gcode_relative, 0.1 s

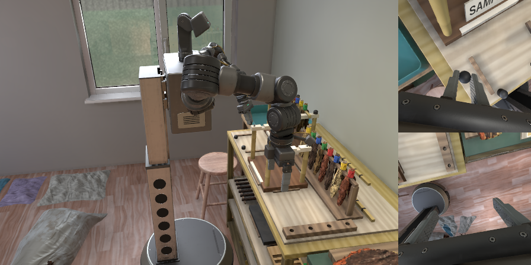R 270 -599 335, 0 0 -100, 0 -100 0, 110. L 458 324 83, 27 -27 -92, -71 -71 0, 23. Camera -79 -1394 931, 11 88 -46, 99 -14 -3

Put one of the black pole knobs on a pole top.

T2 G91 G1 X1.3 Y-6.1 Z27.4 A0.0 B0.0 C0.0 S0.0
